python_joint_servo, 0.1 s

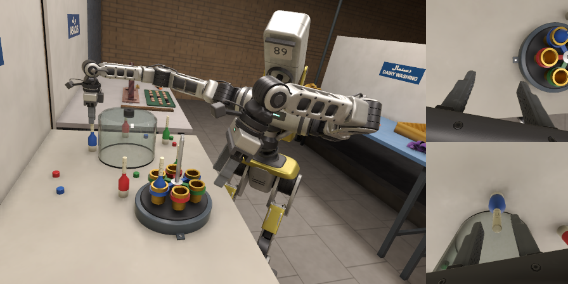R joints 119 82 -119 53 -87 93 16, 347 -673 150, 0 0 -100, -71 -70 0, 40. L joints 113 14 -102 58 -62 77 -17, 578 28 277, 17 -30 -94, -87 -50 0, 60. Torso joints 330. Base. Camera 1072 220 571, -84 -38 -39, -46 87 16
right.servo_j([2.083, 1.430, -2.073, 0.931, -1.518, 1.615, 0.281])
right.gripper.move(0.040)
left.servo_j([1.971, 0.237, -1.784, 1.017, -1.082, 1.344, -0.296])
left.gripper.move(0.060)
torso.move(0.330)
base.move(0.000, 0.000, 0.000)

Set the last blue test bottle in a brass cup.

right.servo_j([2.050, 1.436, -2.079, 0.937, -1.499, 1.579, 0.283])
